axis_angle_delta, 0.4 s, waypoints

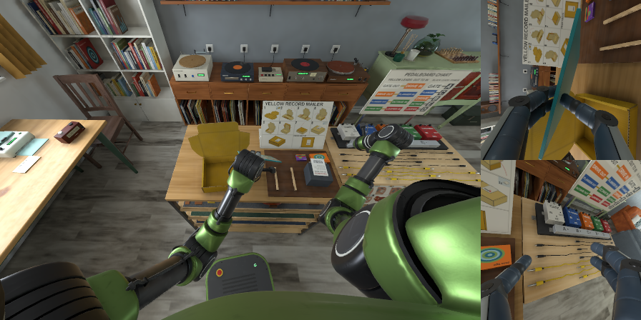R 532 -702 245, 49 -62 -61, -26 -77 58, 90, tips 0 -54 145, 12 53 147, -12 53 147. L 510 -156 262, 79 -34 -51, -50 11 -86, 0, tips 0 6 142, 12 -8 146, -12 -10 146. Base. Head -10 54. Camera 106 -16 833, 58 -10 -81, -17 -99 0

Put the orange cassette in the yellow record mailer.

right position: 0.5 -1.0 -3.1; rotation: 0.53 -0.06 -0.85 35.9; gripper: 9.0; thumb: 0.0 0.0 0.0; index: 0.0 0.0 0.0; middle: 0.0 0.1 0.0
left position: 1.6 11.5 0.0; rotation: 0.19 -0.76 0.62 5.1; thumb: 0.0 -1.9 -1.0; index: 0.0 2.7 -1.6; middle: 0.0 2.1 -1.1
